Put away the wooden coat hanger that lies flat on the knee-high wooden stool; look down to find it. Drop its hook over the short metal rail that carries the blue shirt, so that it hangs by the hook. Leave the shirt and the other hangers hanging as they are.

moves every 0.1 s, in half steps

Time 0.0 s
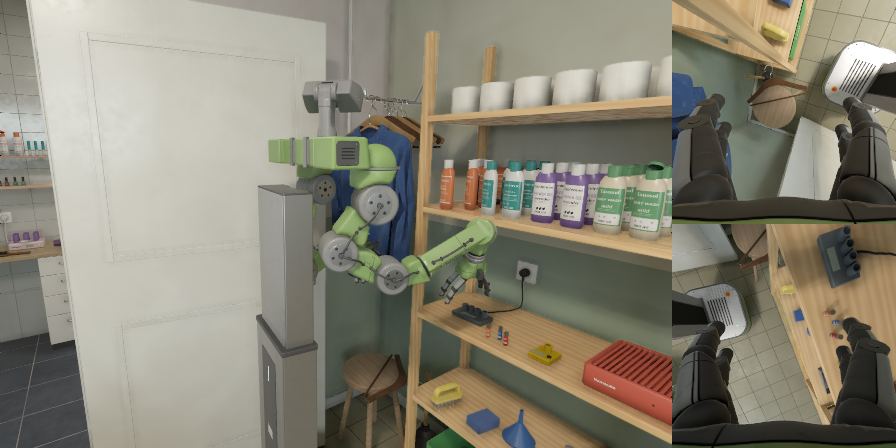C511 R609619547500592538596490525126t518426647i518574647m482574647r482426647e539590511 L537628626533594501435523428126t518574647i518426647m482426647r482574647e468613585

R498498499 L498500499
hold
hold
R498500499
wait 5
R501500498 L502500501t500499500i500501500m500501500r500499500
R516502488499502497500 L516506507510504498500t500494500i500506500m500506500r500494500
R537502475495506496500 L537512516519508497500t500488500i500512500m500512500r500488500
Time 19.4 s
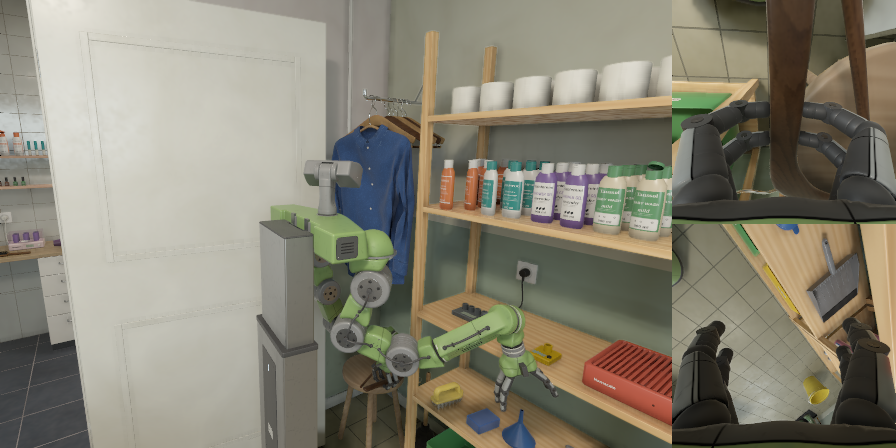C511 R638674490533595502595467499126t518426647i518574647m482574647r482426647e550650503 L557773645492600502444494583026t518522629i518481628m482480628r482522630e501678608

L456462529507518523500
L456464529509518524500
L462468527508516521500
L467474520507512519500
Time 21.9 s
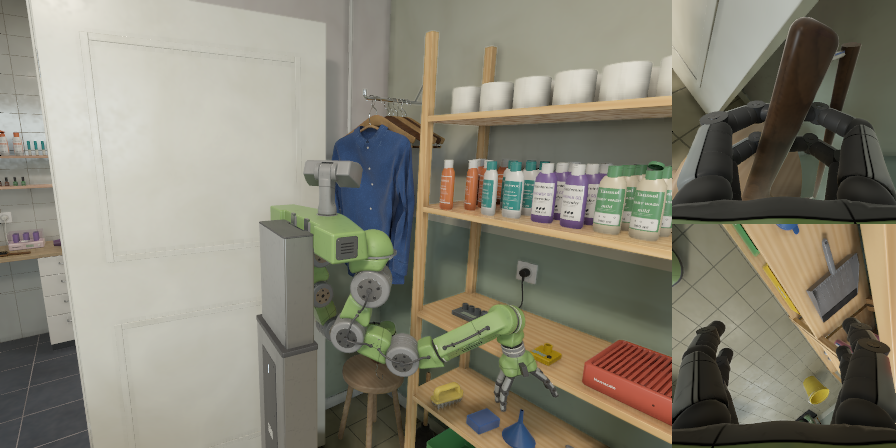C511 R638674490533595502595467499126t518426647i518574647m482574647r482426647e550650503 L519733679438548562526438574000t518509623i518497623m482494622r482506622e494679604

L470444513514510533500t500490497i500515491m500518492r500483493
L472442509515508535500t500488495i500518488m500521487r500479488
L473442506515508535500t500486493i500520486m500522485r500478486
L478442501513506534500i500521485m500523483r500477484
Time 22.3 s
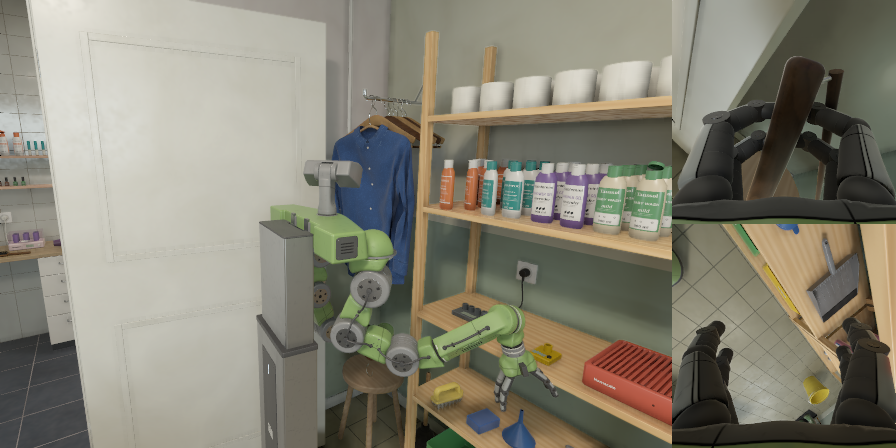C511 R638674490533595502595467499126t518426647i518574647m482574647r482426647e550650503 L514721681434526571547440565000t518507627i518496627m482495628r482505627e491679602

L487462499507502523500t500485491i500522483m500524482r500476483
L494486499t500485490i500523482m500525481r500476482
Li500524481r500475481
Li500523481r500476481
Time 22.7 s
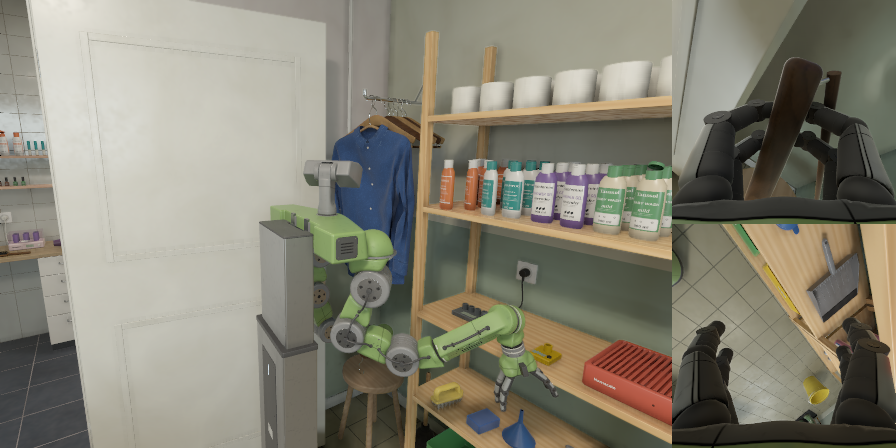C511 R638674490533595502595467499126t518426647i518574647m482574647r482426647e550650503 L512716681433517572553444563000t518506628i518496628m482495629r482505629e490679601

Lt500489492i500519486m500520485r500480486
Lt500493495i500513491m500515490r500486491
L493506497500498496500t500497498i500507495m500509494r500492495
L484516493498496490500t500502500i500501499m500502498r500498499
L474528489497492481500t500503501i500498501m500499500r500501500
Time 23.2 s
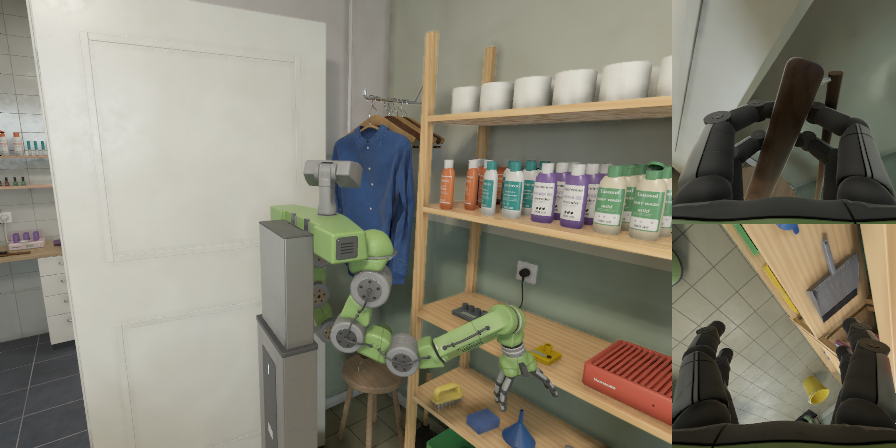C511 R638674490533595502595467499126t518426647i518574647m482574647r482426647e550650503 L511717680432518571551443564000t518507629i518496629m482495629r482505629e489679601

L468540483498488475500r500501500
L466548478497486472500i500499500m500502499r500499499
L467550476495484472500t500492494i500511491m500513490r500488491
L470548478495484472500t500485488i500521482m500522481r500479482
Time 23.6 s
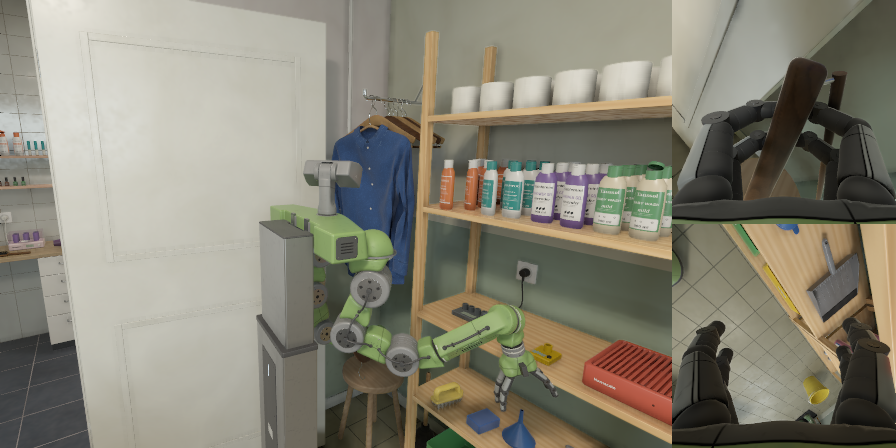C511 R638674490533595502595467499126t518426647i518574647m482574647r482426647e550650503 L505726676431532565535436568000t518510630i518495629m482493630r482507629e485680599

L477548479495484472500t500483487i500522481m500523479r500477480
L484546477493484471500t500488491i500519485m500519484r500481485
L486544476493484473500t500492495i500514490m500514489r500486490
L489544475493484473500t500496497i500508494m500509493r500492494
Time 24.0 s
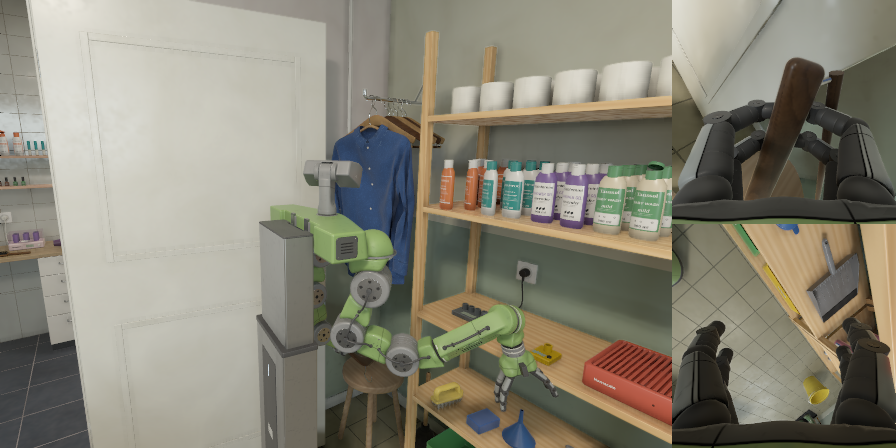C511 R638674490533595502595467499126t518426647i518574647m482574647r482426647e550650503 L500738671432550554510434574000t519507627i518496627m482495628r482506627e482680597

L492544474493484473500t500501500i500502498m500503498r500498498
L496546474493484473500t500505502i500496502m500497502r500503502
L500548471495484472500m500497502r500503502
L502550470495484472500t500497498i500504498m500505497r500495498
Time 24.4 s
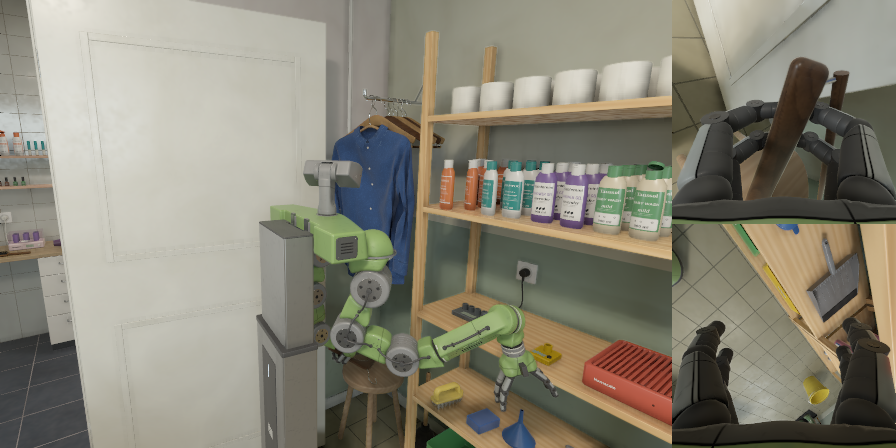C511 R638674490533595502595467499126t518426647i518574647m482574647r482426647e550650503 L500749665438565544488437577001t519511629i518494629m482493629r482508629e480680595

L504550471495484472500t500488492i500515489m500516488r500484489
L509552471497484472500t500482487i500523480m500524479r500476480
L509556469498484471500t500484489i500522482m500524481r500476481
L513558471499486469500m500524482r500477482
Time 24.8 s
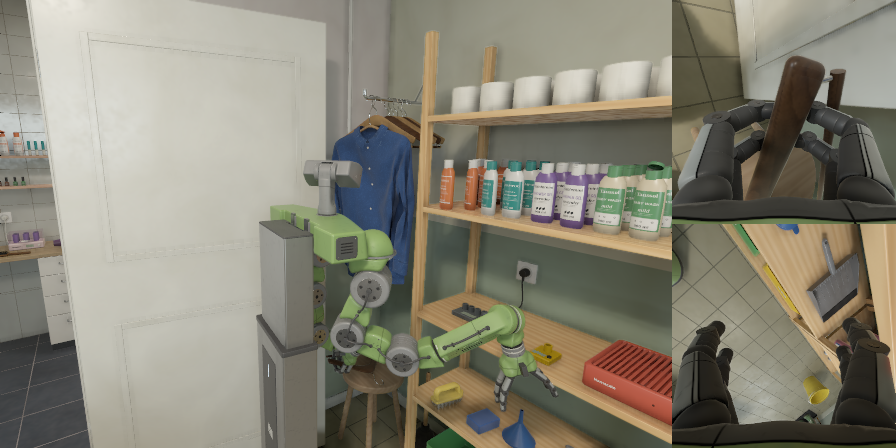C511 R638674490533595502595467499126t518426647i518574647m482574647r482426647e550650503 L502760658448577536467442575000t519507627i518496627m482495627r482505627e478681594

L516558470499486469500r500476482
L521558472499486469500t499485490i500523482m500525481
L523560473500486470500t499487492i500520485m500522484r500478485
L527558475500486470500t500491494i500515489m500517488r500484489
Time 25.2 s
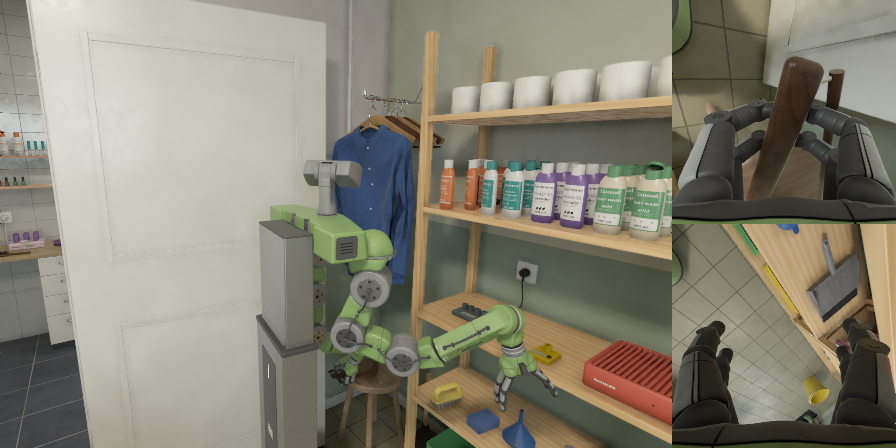C511 R638674490533595502595467499126t518426647i518574647m482574647r482426647e550650503 L507774652462587532448451570000t518506628i518496628m482495629r482506628e476681593

L529558476500488470500t500496497i500509494m500511493r500489493
L526546481501490474500t500500499i500503498m500505497r500495497
L519532487499492482500t500504501i500497501m500499500r500501500
L510516492500496489500m500499500r500502500
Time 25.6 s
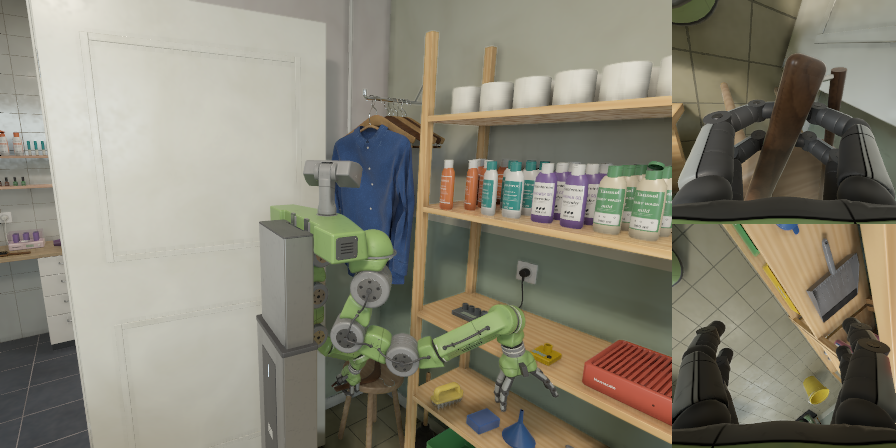C511 R638674490533595502595467499126t518426647i518574647m482574647r482426647e550650503 L512783648474592530435460565000t518508629i518496628m482495629r482506629e477681593

hold
Lt500495497i500506496m500507495r500493495
Lt500488492i500517487m500516486r500483487
Lt500483487i500523480m500523479r500477480
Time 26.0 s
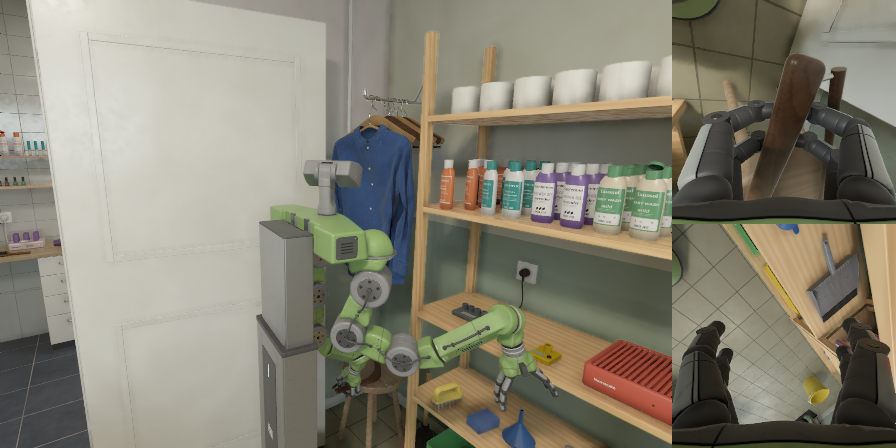C511 R638674490533595502595467499126t518426647i518574647m482574647r482426647e550650503 L513785648477592530434462564000t518508628i518497627m482495628r482506627e477681593

Lt500487491i500518485m500519484r500481485
L500506500t500492495i500513491m500513490r500487491
L500514500t500497498i500508495m500508495r500492495
L504514506501508503500t500501500i500502499m500502499r500498499
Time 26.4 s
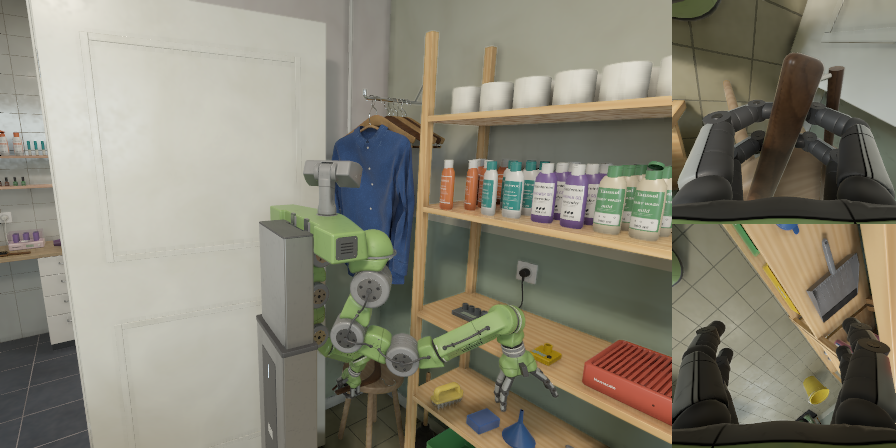C511 R638674490533595502595467499126t518426647i518574647m482574647r482426647e550650503 L513786648477592530434462564000t518507627i518496627m482495627r482506627e478681594

L511508516504516506500t500504502i500496502m500497502r500503502
L514504517506520507500t500505502i500494502m500495502r500505502
L515500511504518506500t500505502i500492502m500493502r500507502
L513498506503516503500t500509501i500487502m500487502r500512502
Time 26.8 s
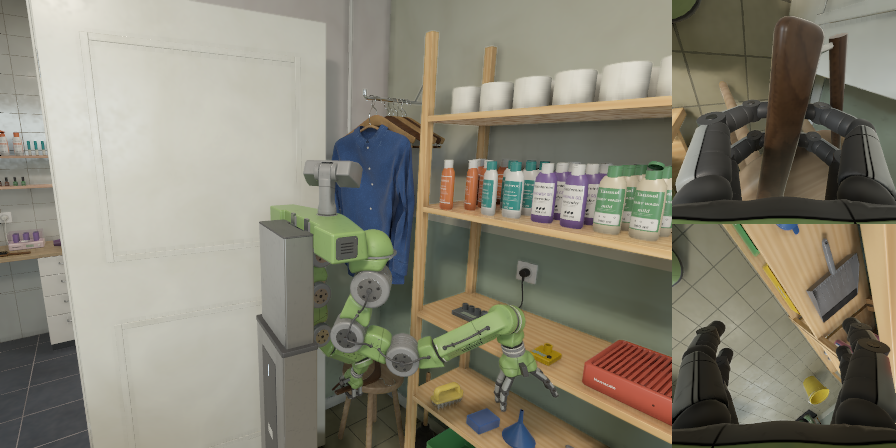C511 R638674490533595502595467499126t518426647i518574647m482574647r482426647e550650503 L516787651477590536445457572007t518513630i518490629m482489630r482512629e481681596

L510494502502514501500t500504501i500492502m500492502r500508502
L508490501501510498500t500506501i500491501m500492501r500508501
L509488500498508495500t500501500i500497500m500498500r500502500
L508490497494508493500t500506500i500493500m500494500r500506500
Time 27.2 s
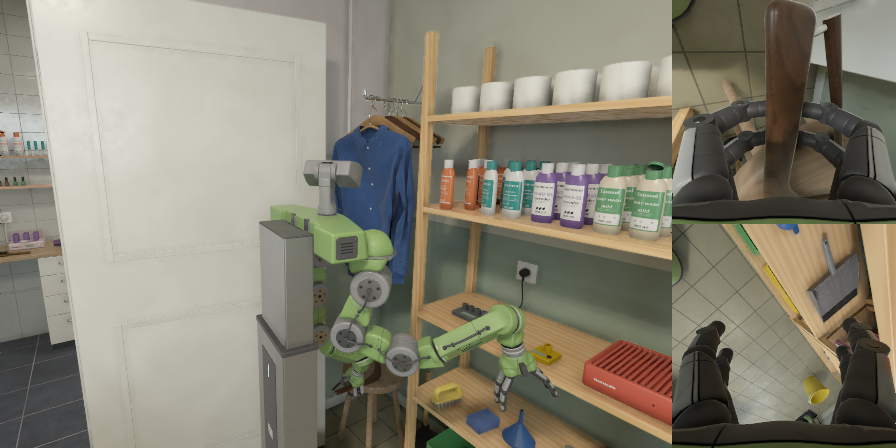C511 R638674490533595502595467499126t518426647i518574647m482574647r482426647e550650503 L519785651481591538450458576022t518519631i518481631m482481631r482520630e480681595

L511488496493506492500t500503500i500497500m500497500r500503500
L514486498487504490500t500505500i500494500m500494500r500505500
L518486499481504489500t500509502i500491500m500491500r500509500
L518486504476504489500t500509500i500490500m500491500r500509500
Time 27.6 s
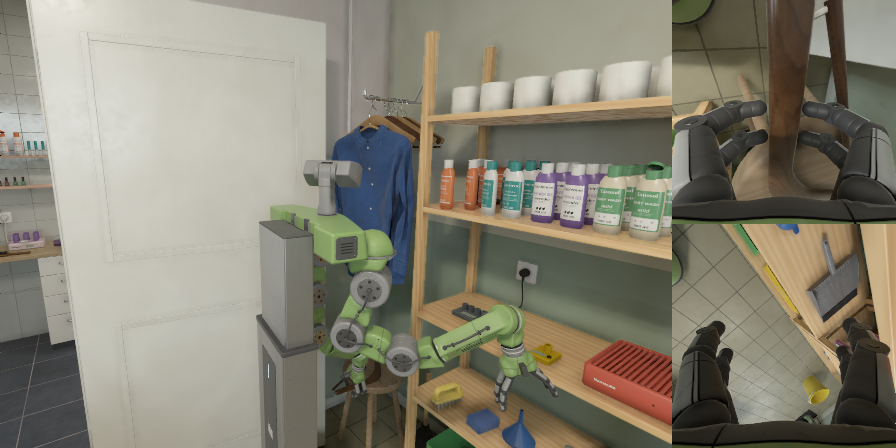C511 R638674490533595502595467499126t518426647i518574647m482574647r482426647e550650503 L522783650489595528450470582039t518528632i518473631m482473631r482527631e478681594

L519488506471504487500i500493500
L518490508468504488500
L515492507470502489500r500501500
L513496506475500491500
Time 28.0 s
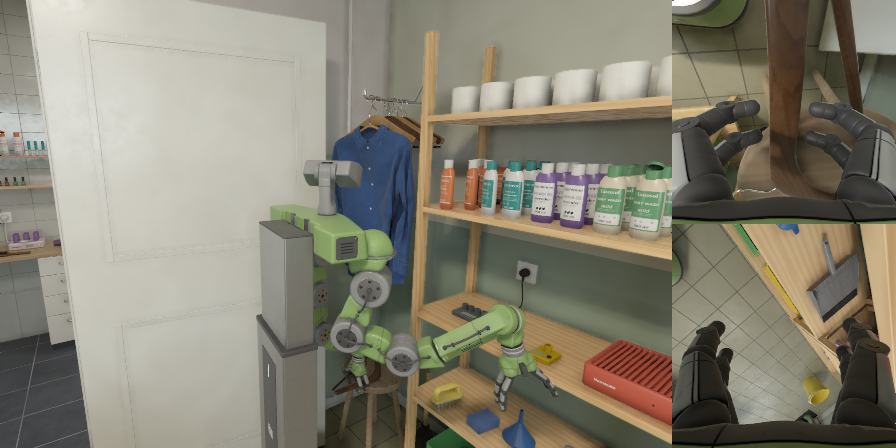C511 R638674490533595502595467499126t518426647i518574647m482574647r482426647e550650503 L526781651498600507450493586048t518532631i518468631m482468631r482532631e482681597

L509500504481500494500
L505498502488502497500i500501500
hold
hold
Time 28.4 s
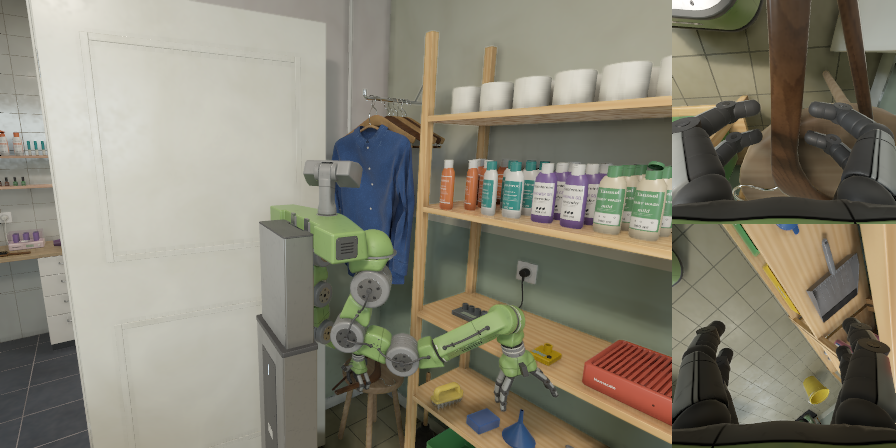C511 R638674490533595502595467499126t518426647i518574647m482574647r482426647e550650503 L527781651500600500451500587047t518532631i518469631m482468631r482532631e484681600

hold
L499500502
L498498504t500498500i500503500m500502500r500497500
Lt500496500i500505500m500504500r500495500
Li500505500r500495500
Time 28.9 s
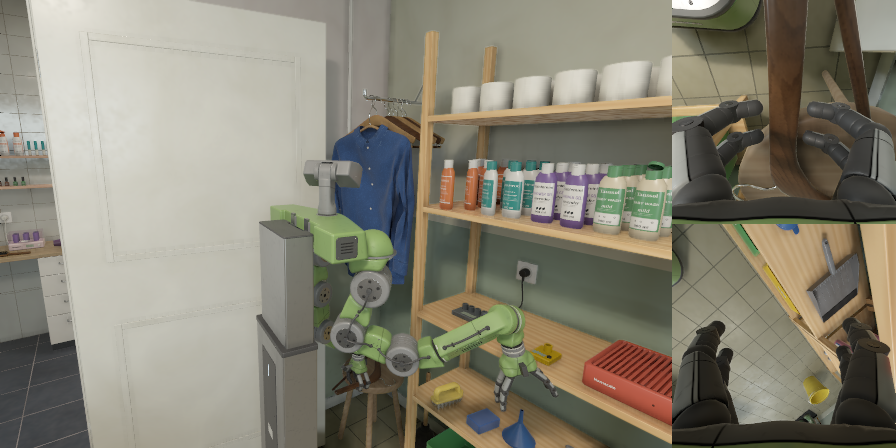C511 R638674490533595502595467499126t518426647i518574647m482574647r482426647e550650503 L527781652500600500451500587041t518529631i518472631m482470631r482529631e484681600

L498500499t500494500i500505500m500506500r500495500
Lt500495500i500505500m500506500r500495500
Li500505500m500506500r500495500
Lt500498500i500505500m500506500r500495500
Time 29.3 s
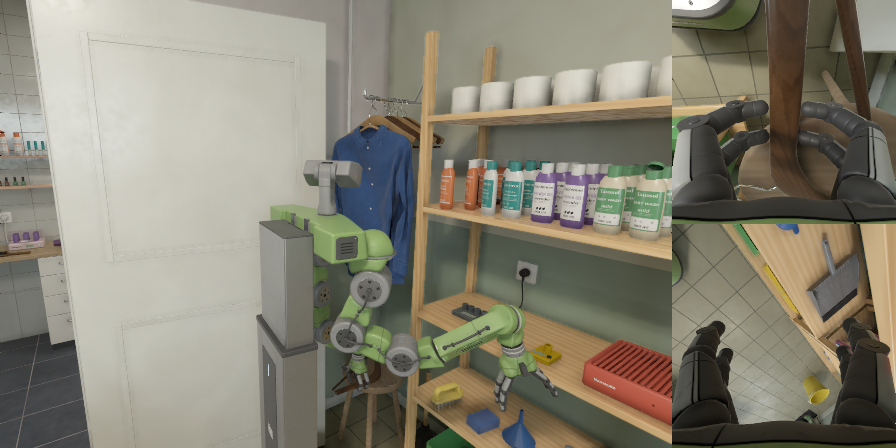C511 R638674490533595502595467499126t518426647i518574647m482574647r482426647e550650503 L527781652500600500451500587031t518524631i518477631m482477631r482524631e484681600

Lt500498500i500502500m500506500r500498500
Lt500502500m500501499
Lt500495497i500512494m500512494r500487494
Lt500487493i500523487m500522486r500477487
Lt500481489i500529480m500529480r500470480
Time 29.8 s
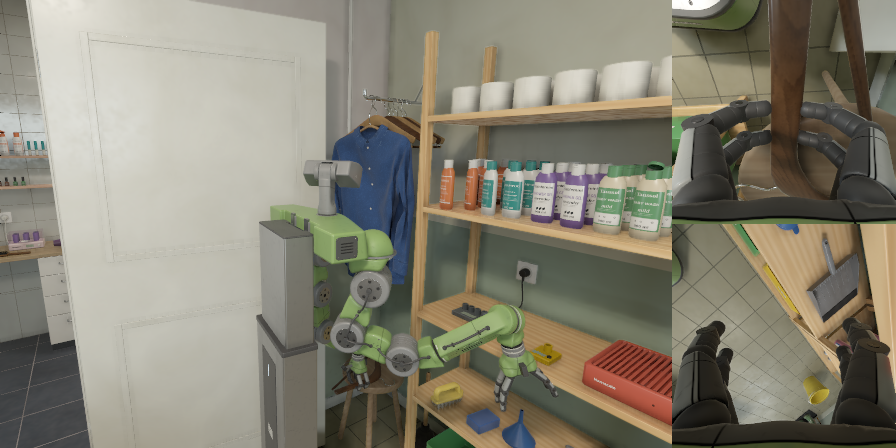C511 R638674490533595502595467499126t518426647i518574647m482574647r482426647e550650503 L527781652500600500451500587027t518523630i518480630m482480630r482523631e484681600

Lt500483491i500526483m500527483r500471481
Lr500472482
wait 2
L501488498t501483490
L503476497502498501500
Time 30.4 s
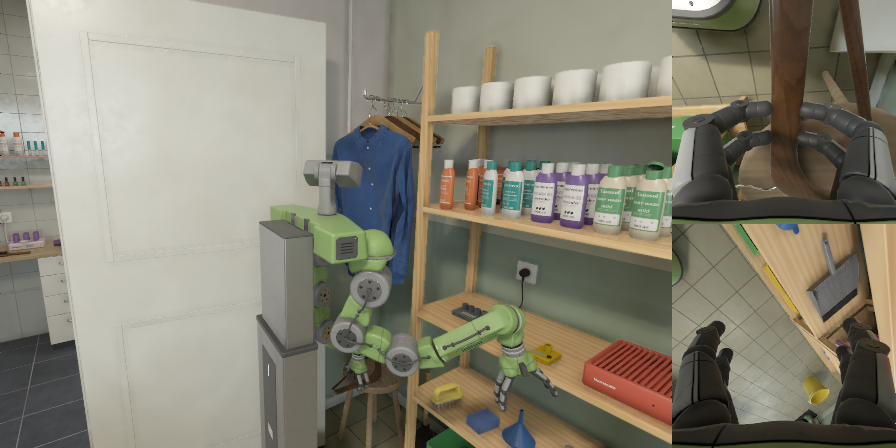C511 R638674490533595502595467499126t518426647i518574647m482574647r482426647e550650503 L527780652500600500451500587025t518522630i518481629m482480630r482522630e484681600

L510458493509494504500
L515446491515490507500
L516446488520488509500
L517450486523486508500
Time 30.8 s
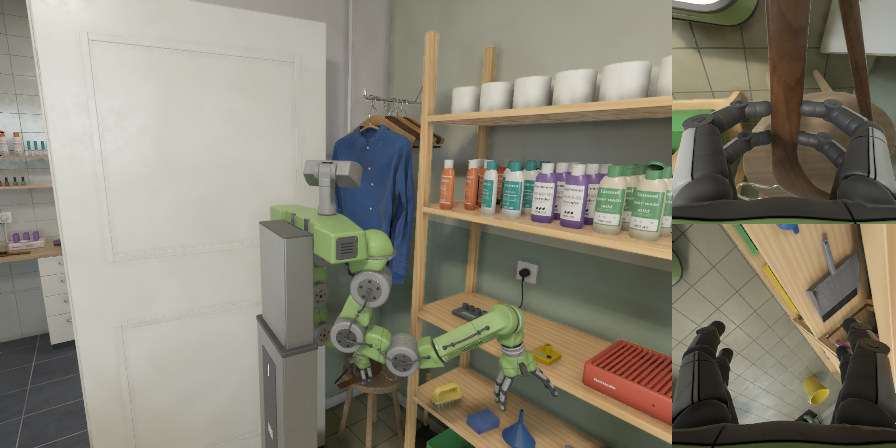C511 R638674490533595502595467499126t518426647i518574647m482574647r482426647e550650503 L530771650495599509446490583025t520522629i518481629m482481630r482522630e481681596

L515456485525484507500
L513462486525484507500
L508472488522488505500
L504480491516492503500
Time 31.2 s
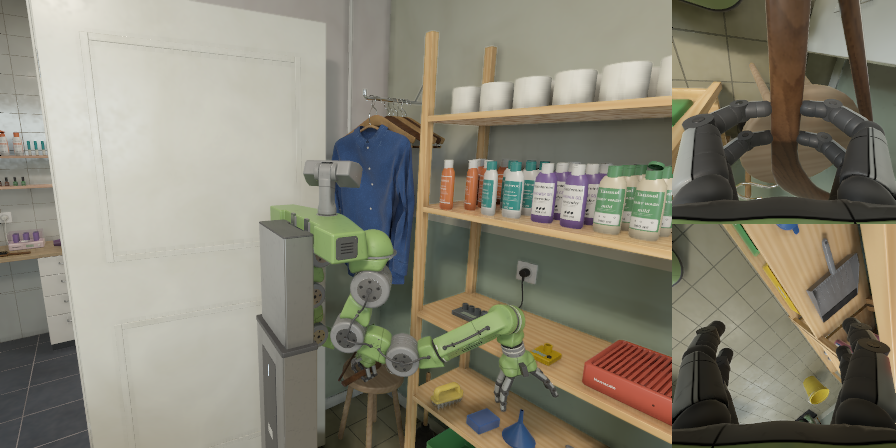C511 R638674490533595502595467499126t518426647i518574647m482574647r482426647e550650503 L533763648487596525438473574025t520522629i518481629m482481630r482522630e477680594

L502490495508496501500
hold
hold
hold
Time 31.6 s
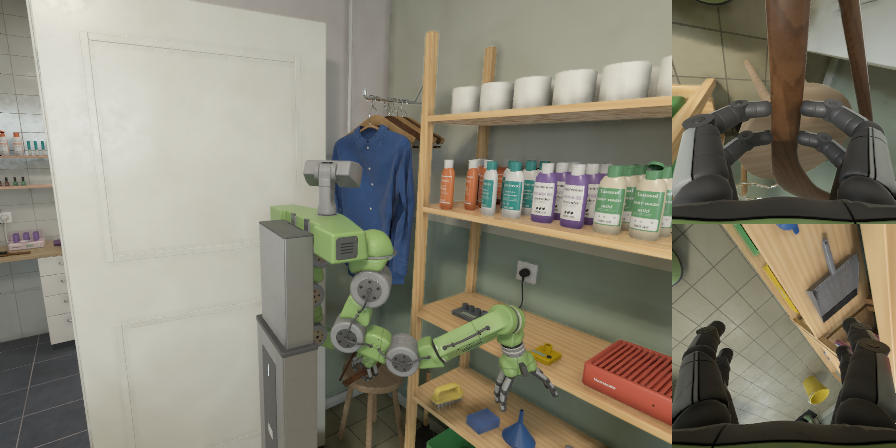C511 R638674490533595502595467499126t518426647i518574647m482574647r482426647e550650503 L533762647486595528437470572025t520522629i518481629m482481630r482522630e477680594

L497498501503500499500
L498496499
L500490496509496500500
L501482492517490501500
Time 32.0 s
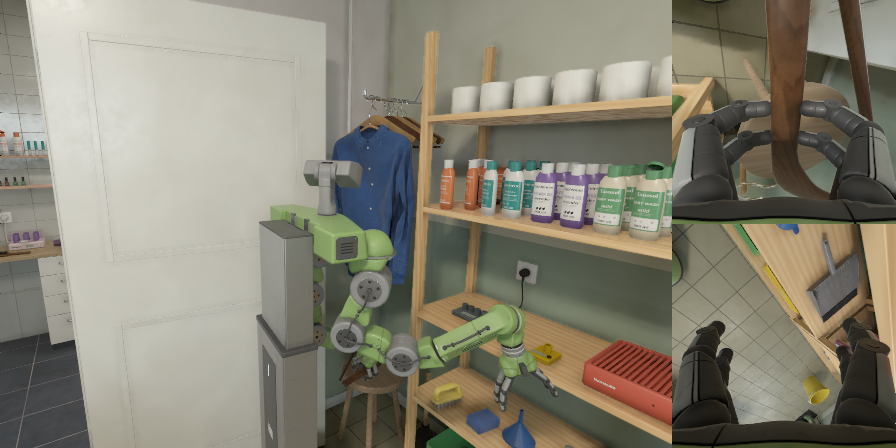C511 R638674490533595502595467499126t518426647i518574647m482574647r482426647e550650503 L533761647486594530436468570025t520522629i518481629m482481630r482522630e476680594

L499474487526488501500
L497466483532486501500
L493462481535484500500
L489460484536486498500
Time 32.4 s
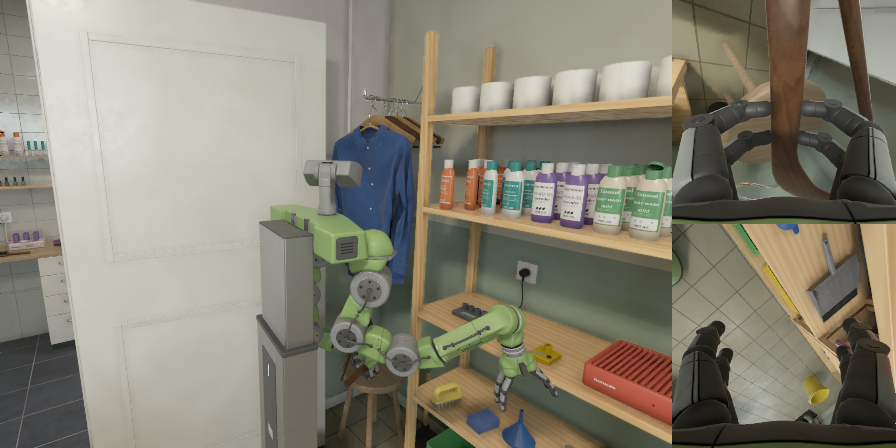C511 R638674490533595502595467499126t518426647i518574647m482574647r482426647e550650503 L532754644481586548430454555025t520522629i518481629m482481630r482522630e473680594

L482458486535488496500
L479454488536488494500
L475450491536488492500
L472446494537490490500i501526484m501526482r501471481
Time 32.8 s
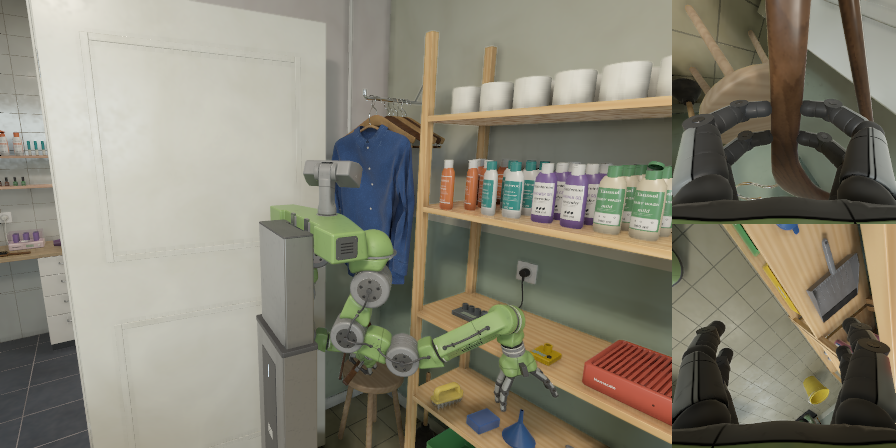C511 R638674490533595502595467499126t518426647i518574647m482574647r482426647e550650503 L528744642479572566424445535025t520522629i518481629m482481630r482522630e468679595

L471438500535492490500
L469432506535494490500
L468424512537496490500
L468418517537496490500i501526484m501526482r501471481
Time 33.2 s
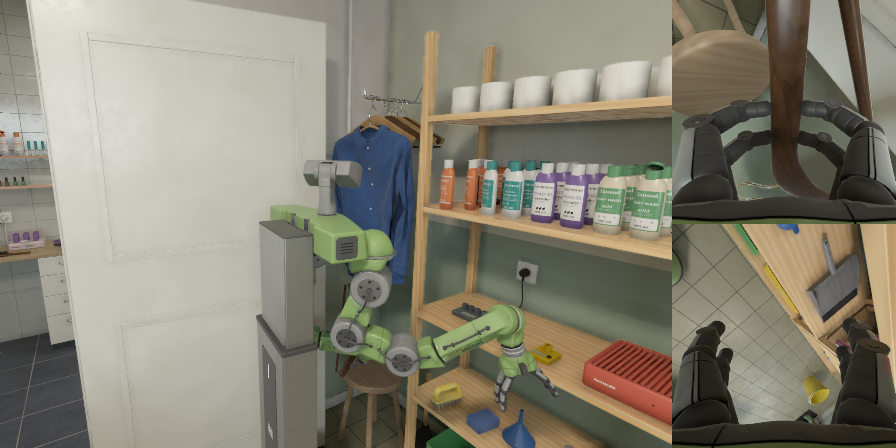C511 R638674490533595502595467499126t518426647i518574647m482574647r482426647e550650503 L522729643481554582419445517025t520522629i518481629m482481630r482522630e460677597

L474410519537496490500i501526484m501526482r501471481
L476404520537498490500i501526484m501526482r501471481
L480400520536498492500i501526484m501526482r501471481
L484398521534496493500i501526484m501526482r501471481
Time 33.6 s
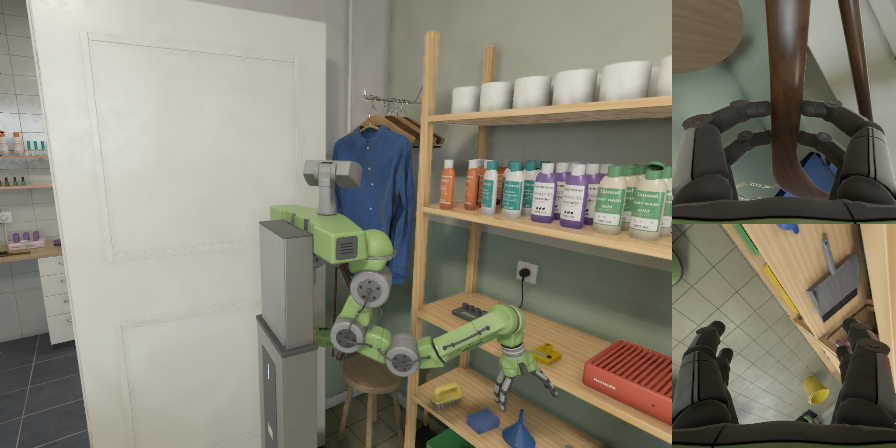C511 R638674490533595502595467499126t518426647i518574647m482574647r482426647e550650503 L517708647482533593414448502025t520522629i518481629m482481630r482522630e453675600

L491396520534496493500i501526484m501526482r501471481
L495394515531496494500i501526484m501526482r501471481
L499394513530494496500t498483490i502526484m501526482r501471481
L503394512528494497500i502526484m502526482r501471481
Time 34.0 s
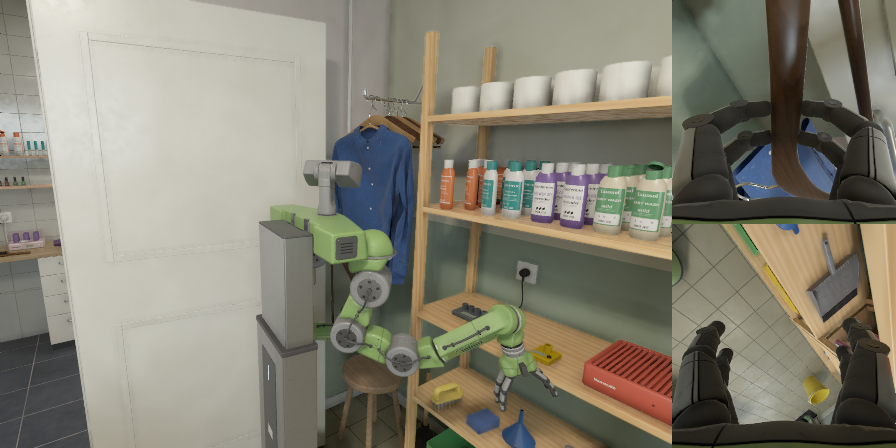C511 R638674490533595502595467499126t518426647i518574647m482574647r482426647e550650503 L516686651481513597412454488025t519522629i518481629m482481630r482522630e452673599

L506394511525492498500i502526484m502527482r502471481
L507392508525492498500t501483491i502526485m502527483r502472482
L508392506523490497500i502526484m502527482r501472482
L507392503522488499500i502526485m501527483r501472482
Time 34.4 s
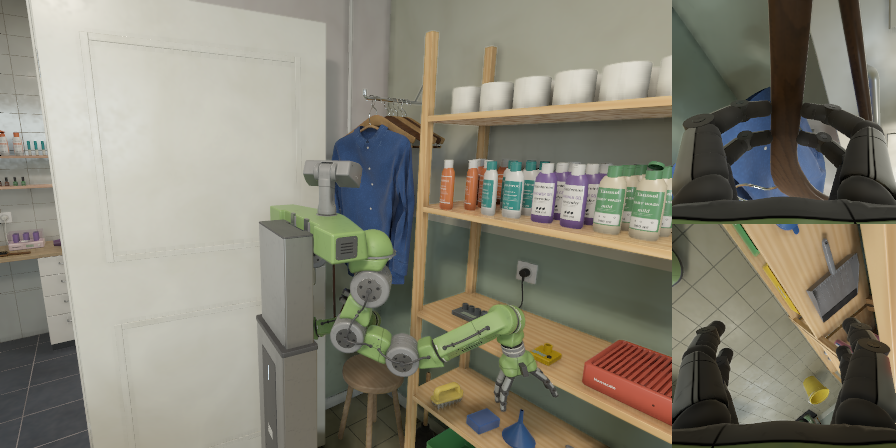C511 R638674490533595502595467499126t518426647i518574647m482574647r482426647e550650503 L518662653475497597412458476025t518522630i518481630m482480630r482522630e457674598

L507392503522488501500i501526484m501527483r501472482
L505394502520488500500i501527483m501527482r501472481
L504394502518488499500t500484490i501527483m501527482r501472482
L502392501518486499500i501527483m501527483r501472482
